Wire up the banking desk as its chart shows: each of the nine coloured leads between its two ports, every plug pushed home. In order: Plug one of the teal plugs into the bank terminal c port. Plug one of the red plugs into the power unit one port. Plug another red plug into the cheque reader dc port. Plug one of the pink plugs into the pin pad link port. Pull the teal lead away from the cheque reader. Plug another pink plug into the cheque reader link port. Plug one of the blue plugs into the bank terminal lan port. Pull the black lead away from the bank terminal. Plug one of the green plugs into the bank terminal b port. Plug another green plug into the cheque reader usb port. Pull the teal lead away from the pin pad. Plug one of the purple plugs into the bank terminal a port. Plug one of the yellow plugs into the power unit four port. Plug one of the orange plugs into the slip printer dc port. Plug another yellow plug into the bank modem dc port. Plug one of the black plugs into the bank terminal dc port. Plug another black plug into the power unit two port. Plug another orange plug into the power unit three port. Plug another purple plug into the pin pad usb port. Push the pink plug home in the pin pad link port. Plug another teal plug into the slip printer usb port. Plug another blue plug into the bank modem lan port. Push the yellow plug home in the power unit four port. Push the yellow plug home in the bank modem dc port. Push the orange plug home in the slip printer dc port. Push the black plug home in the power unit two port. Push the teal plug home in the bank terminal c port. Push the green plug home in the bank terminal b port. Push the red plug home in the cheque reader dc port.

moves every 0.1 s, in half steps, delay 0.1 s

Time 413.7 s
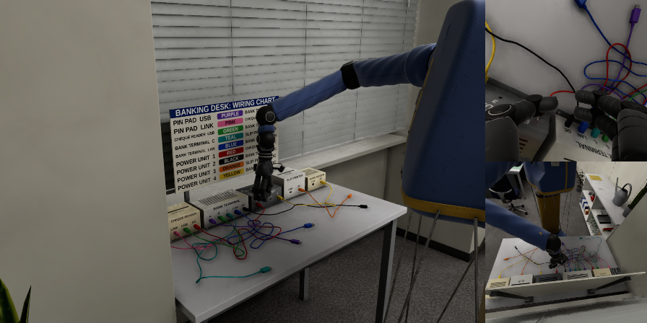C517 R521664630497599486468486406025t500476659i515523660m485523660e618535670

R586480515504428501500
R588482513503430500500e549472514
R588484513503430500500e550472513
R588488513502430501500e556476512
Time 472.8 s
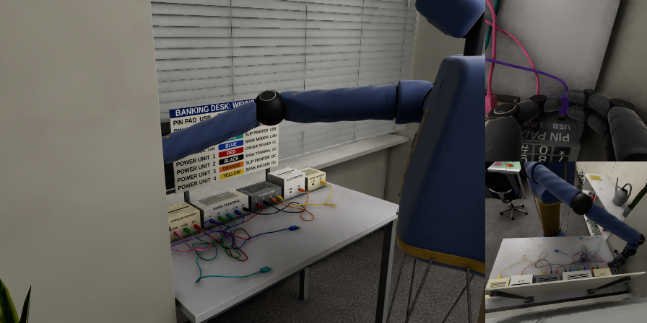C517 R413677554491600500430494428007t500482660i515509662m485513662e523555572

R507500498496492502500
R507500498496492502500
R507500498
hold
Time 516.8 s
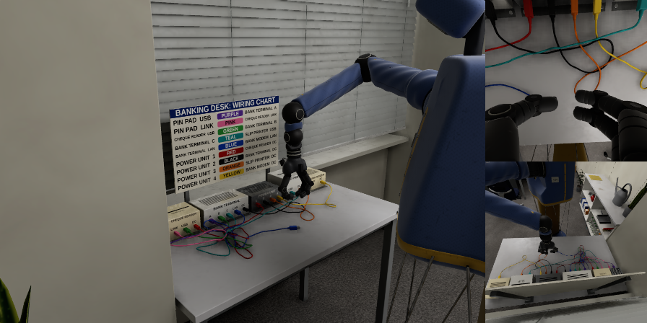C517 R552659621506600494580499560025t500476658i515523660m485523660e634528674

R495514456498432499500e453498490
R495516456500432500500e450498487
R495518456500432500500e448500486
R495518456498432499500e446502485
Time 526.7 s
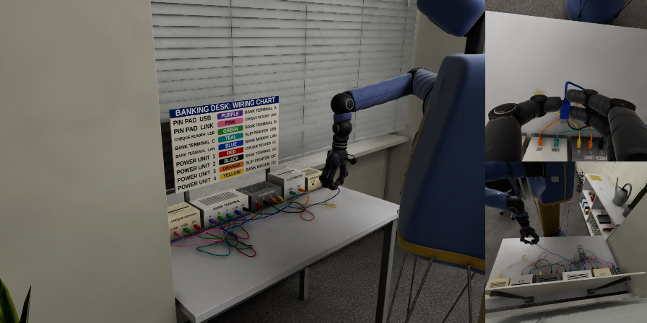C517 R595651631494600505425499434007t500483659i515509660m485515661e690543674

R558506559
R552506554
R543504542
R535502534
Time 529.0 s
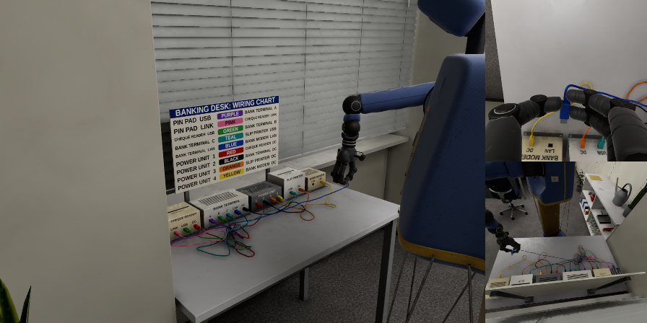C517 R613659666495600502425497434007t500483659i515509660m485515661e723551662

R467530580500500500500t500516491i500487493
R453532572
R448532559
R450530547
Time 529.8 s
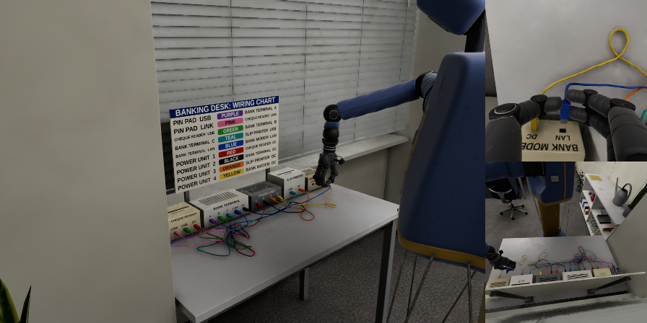C517 R597673694495600500425496434006t500483659i515509660m485515660e700547671

R484514518e473500510
R488508509t500514492i500488494e481500506
R496502502t500512493i500491495m500490495
hold
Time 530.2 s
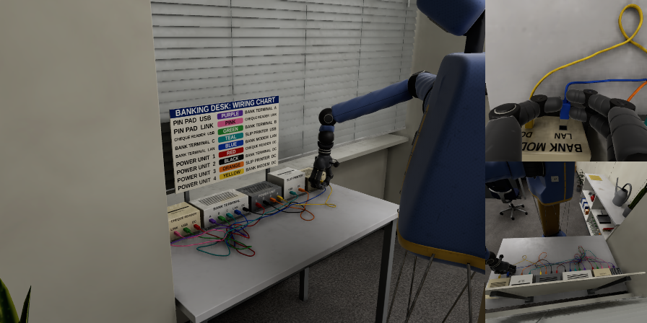C517 R593678699495600500425496434006t500483659i515509660m485515660e694547673

hold
hold
hold
hold
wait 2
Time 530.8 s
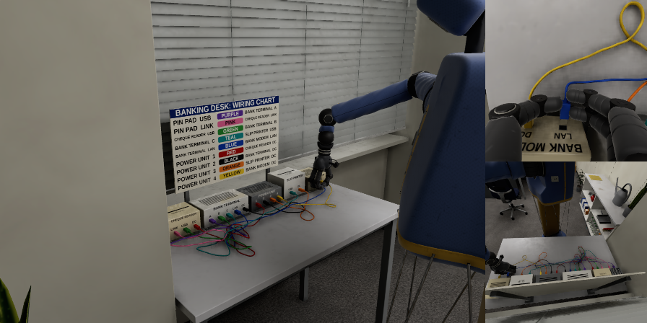C517 R593678699495600501425496434006t500483659i515509660m485515661e694547673

R499494502494498498500
R496492505488496496500
R495492506485496496500
R495492506487498498500
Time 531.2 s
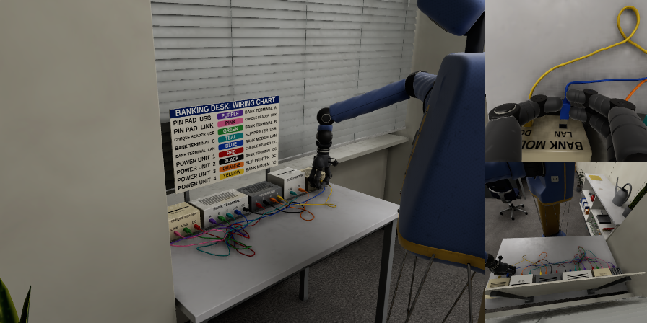C517 R593677700496600495426494433006t500483659i515509660m485515661e692547674

R495494506
R496494505
R495496504
R494496505i500490495m500489495
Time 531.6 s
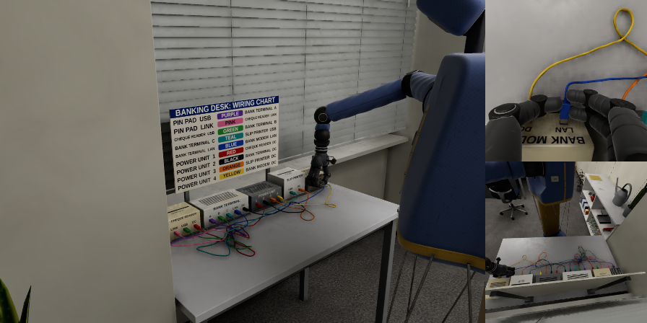C517 R592677701497599490427491433006t500483659i515509660m485515660e688546674

hold
Rt500514492i500489494m500488494
Rt500515491i500487493m500487493
Rt500516491m500486493
hold
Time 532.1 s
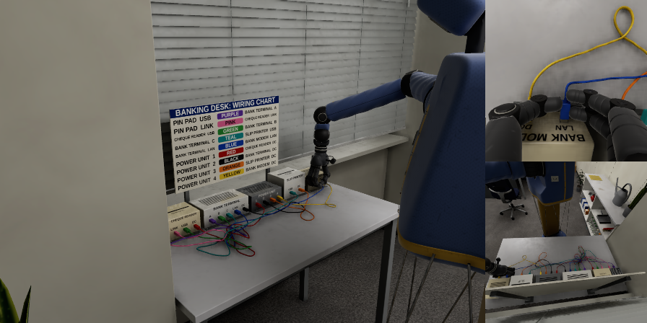C517 R591677702497599490426491433006t500483659i515509660m485515660e687546675

Re494514501
R495496504502500497500
R490498510506502495500
R484496511508504493500
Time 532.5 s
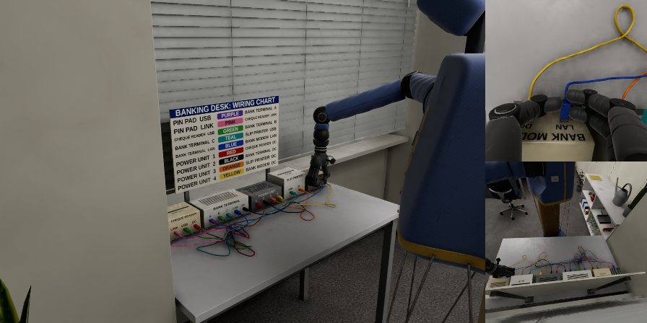C517 R591677702498600491426492433006t500483659i515509661m485515660e687548675

R485496514508504493500
hold
hold
R489496512
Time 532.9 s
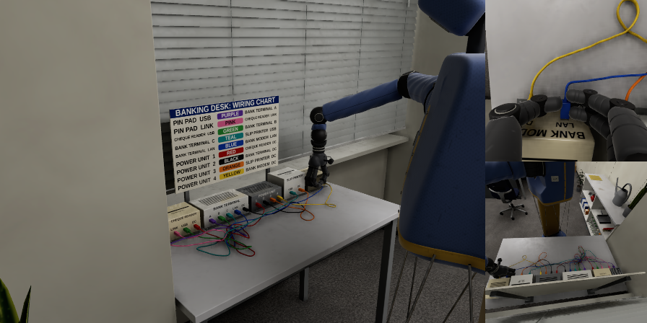C517 R591677703502600495425498434006t500483659i515509660m485515660e684547675

R491496508501500498500
hold
hold
R490494507
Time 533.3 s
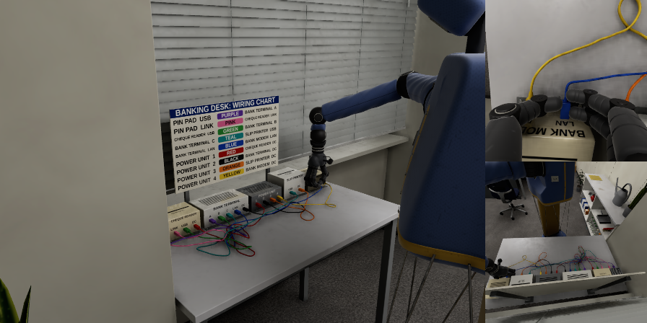C517 R590677703502600496425499434006t500483659i515509661m485515660e683547675

R487494510500502500500
R486494512
R485494514
hold
hold
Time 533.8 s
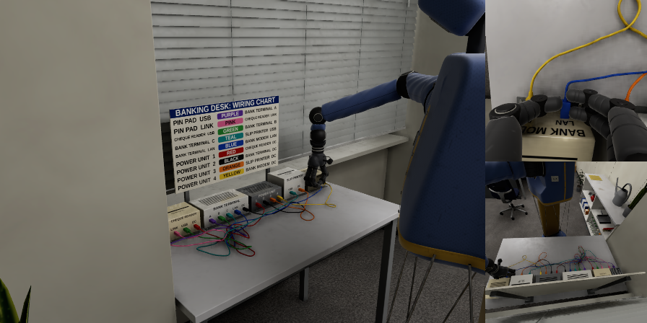C517 R590677703502600496425499434006t500483659i515509661m485515660e682547676

hold
R491494508t500514491i500489493m500488494
R495496504t500506495i500498496m500495496
R497496500t500497499i500509499m500504499
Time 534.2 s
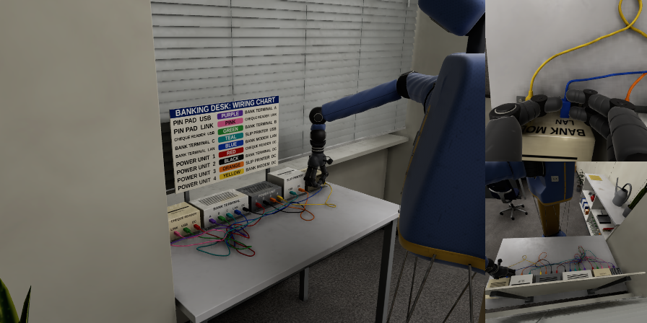C517 R590677704501600496425499434006t500483659i515509660m485515661e683547675

R498496499498502499500t500493500i500513500m500507499
Rt500493501i500513501m500507500
R498492496t500493501i500508501m500507500
R500486497t500494501
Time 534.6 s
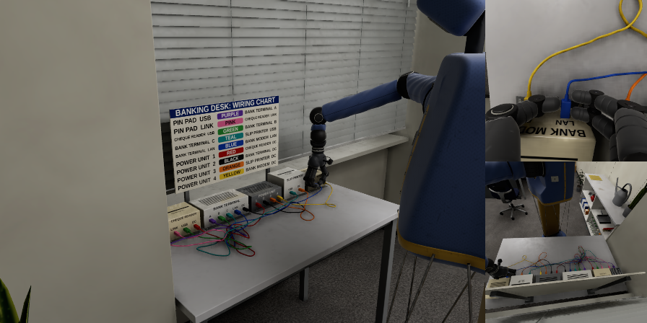C517 R590677704501600496425498434017t500479658i515520660m485519659e684548675

R501478496t500495500i500500501m500504500
R506472489i500499500
R507468478t500503500i500498500m500499501
R494468465499502502500t500506499i500498499m500499500
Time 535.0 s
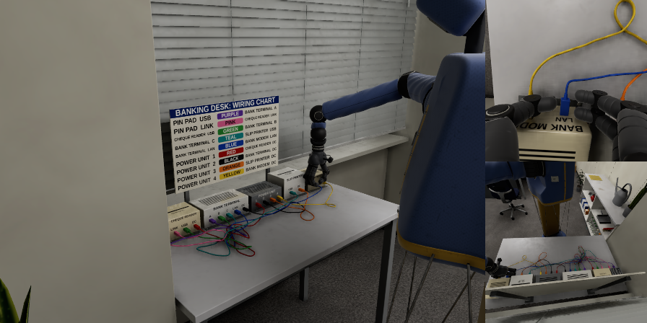C517 R590674703501600496425499434027t500473659i515523661m485524660e685547675

R474468455t500509497i500496497m500495498
R450468443500500503500t500501499i500499499m500499499
R428468433501500506500t500502499i500496499m500496499e462490507
R415474424501502506500t500498501i500501501m500499501e447490510
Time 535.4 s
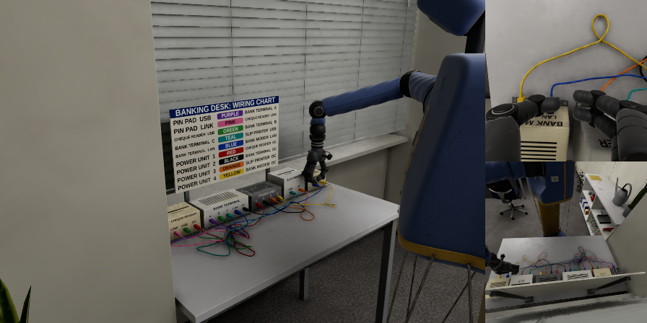C517 R585668694500600496424497435017t500480657i515519659m485521659e685546675

R407478418500502507500t500501500i500499500m500499500e437492508
R408488416500500507500t500499501i500502501m500500501e434496508
R413494420501500508500t500499501e432502504
R421500426e435502507
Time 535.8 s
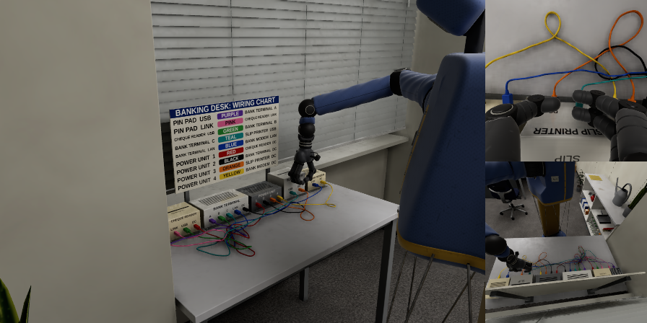C517 R565664677495600497424494435018t500479658i515519659m485520659e672544677

R432506437500500507500e442502501
R442510447500500507500e454508501
R452512457e459510502
R464516475500500503500
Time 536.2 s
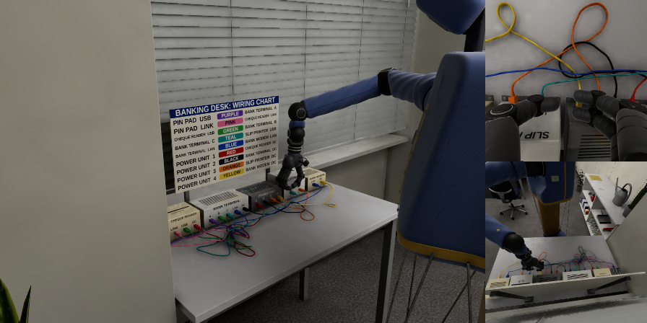C517 R550666664491600498424492436019t500478658i515520660m485521660e659544678

R470516490500500503500
R483514500
R490508503
hold
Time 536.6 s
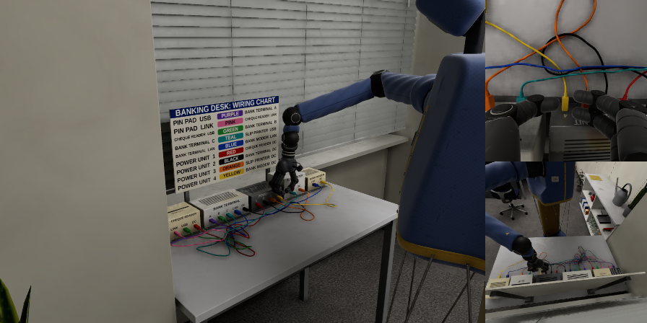C517 R543670661490599498424491436019t500478658i515520660m485521660e652546677

hold
R501496498
hold
hold
R504506495
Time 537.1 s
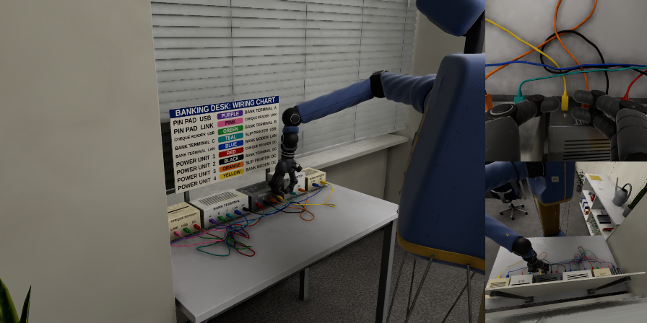C517 R542671662490599498424491436019t500478658i515520660m485521660e652546677

R505514494
R503522492
R500522493
R501520496
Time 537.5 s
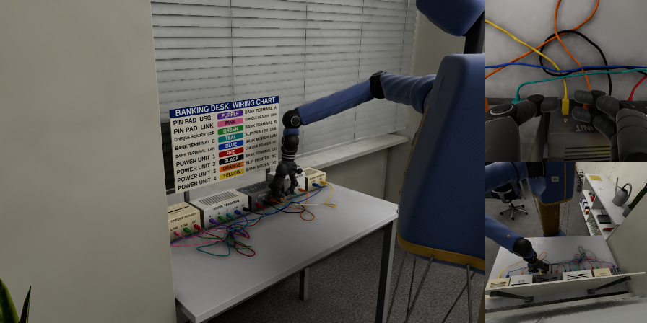C517 R543674661490599498424491436019t500478658i515520660m485521660e652547677

R500512497
R500504497
hold
hold
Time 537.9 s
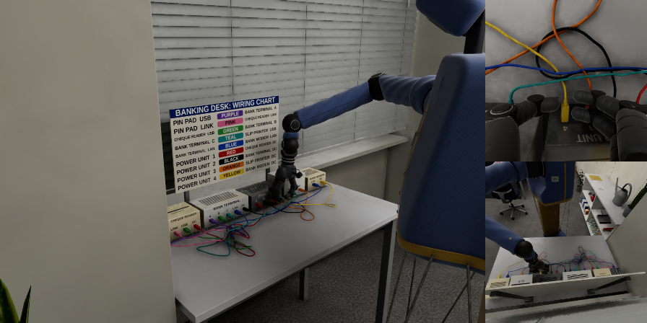C517 R543677661489599498424490436019t500478658i515520660m485520659e651549677

Rt500504500i500496500m500497501
R502498497t500505500m500496500
Rt500505500i500495500
Rt500504500i500495500m500495500
Rt500503500i500495500m500496500
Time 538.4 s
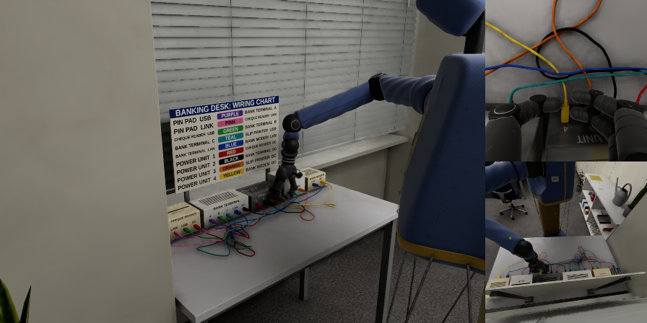C517 R543677660489599498424490436011t500483658i515517660m485517660e651549677

Rt500503500i500495500m500496500
R501498498t500503500i500495500m500501500
Rt500504500i500495500
Rt500504500i500496500
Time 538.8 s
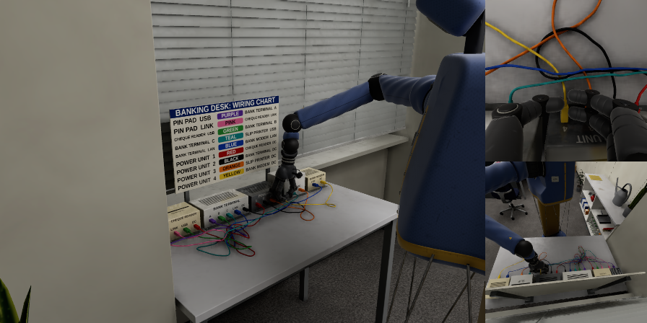C517 R543677660489599498424490436004t500486659i515511660m485514660e651549677

Rt500501499i500500499m500497499
Rt500501498i500500499m500495499
R496494499t500502498i500498499m500493498
R495490504
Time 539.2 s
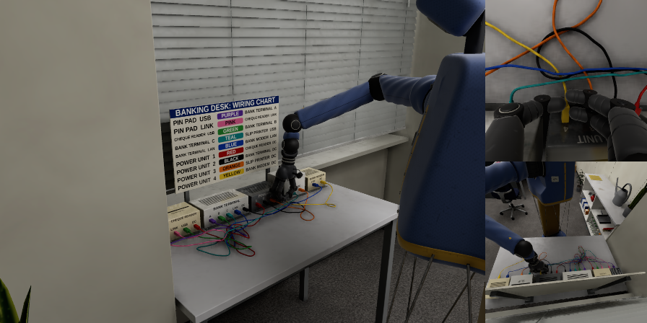C517 R543677661489599498424490436002t500488659i515508659m485515660e651549677

R494492505t500504498
R491494508i500499499m500494498
Rt500505497i500499499
hold
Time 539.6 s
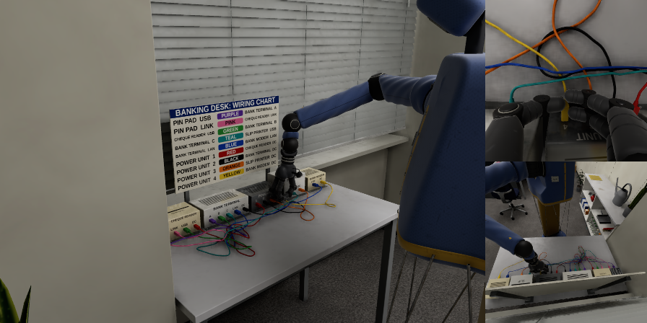C517 R542677661490599498424491436000t500487659i515506659m485514660e650549677

hold
R495496504t500504498m500496499
R497496500t500501499m500498499
R500496500t500499500i500501500m500501500
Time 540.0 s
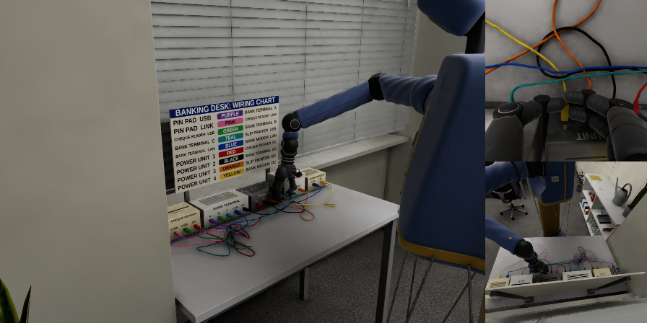C517 R542677661490599498424491436000t500487659i515506658m485514660e650549677

R501496498t500498500i500503500m500502500
Rt500496500i500504500m500504500
R501494498t500495500i500505500m500505500
R502486497t500490501i500511501m500507500
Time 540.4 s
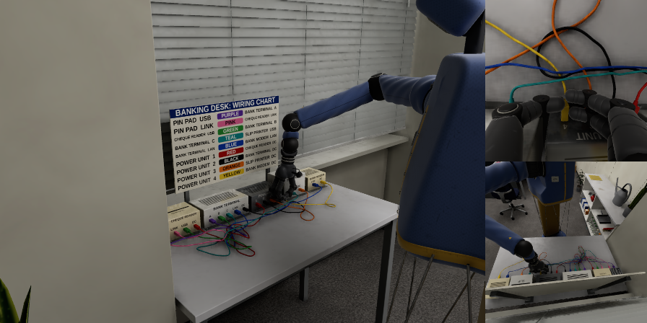C517 R542677661490599498424491436003t500486658i515508658m485516660e651549677

R504478495t500490501i500511502m500503500
R508474493t500495500
R514472495t500499500
R525472506t500502500
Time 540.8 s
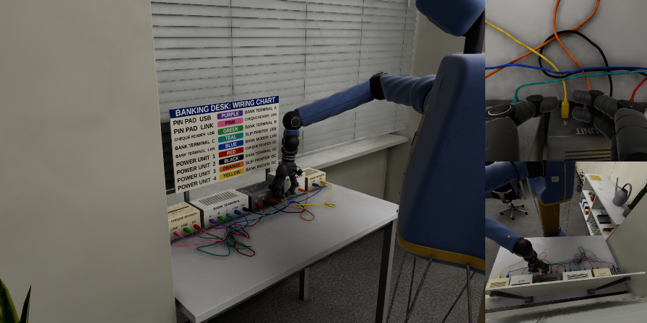C517 R543674661489599498424491436021t500476659i515518659m485521660e652548677

R540472523501500498500
R559468542
R572464557502500497500e573488499
R587466567e585488493
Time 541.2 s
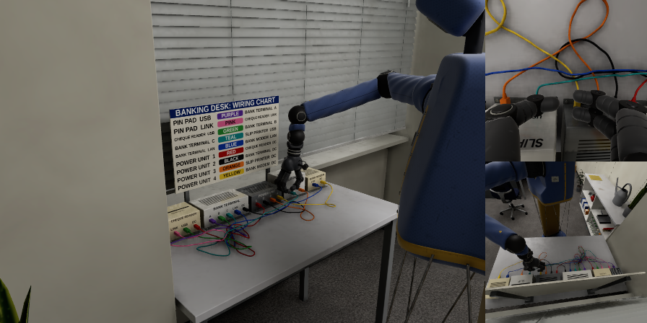C517 R551668666490599498424491436020t500478659i515520660m485521660e663546677

R595472573504502495500e588494493
R602480581504502495500e588504489
R600486583504500495500
R600498580504500495500
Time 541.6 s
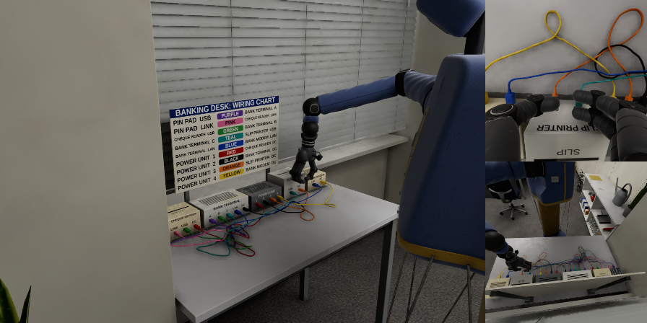C517 R571662682492600500423494436019t500478659i515520660m485521660e682545676

R594502575504500495500
R586508569504500495500
R576514559504500495500
R562516547505500496500
